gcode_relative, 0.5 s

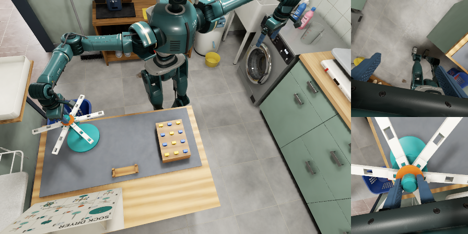R 141 -707 258, 1 1 -100, 90 -44 0, 30. L 414 302 463, 0 0 -100, 0 -100 0, 110. Base. Camera 760 -591 1070, -35 34 -87, 59 80 7

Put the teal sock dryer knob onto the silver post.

T1 G91 G1 X1.1 Y-1.0 Z-0.2 A-0.3 B0.4 C-54.8 S0.3
